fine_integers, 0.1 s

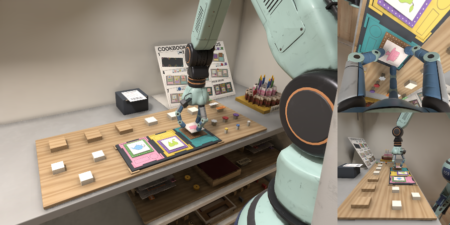R 389 -207 55, 0 0 -100, 96 -26 0, 52, tips 0 -31 145, 32 16 146, -32 16 146. Base. Camera -57 387 460, 62 -65 -44, -71 -70 2
38925,-20748,5542,24974,19038,-69,5205,0,-3070,14537,3187,1648,14608,-3161,1617,14635,0,0,0

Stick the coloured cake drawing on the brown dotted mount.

39021,-20722,4542,24980,19036,-75,3712,0,-2679,14428,2097,1232,14311,-2065,1204,14332,-6,-4,0
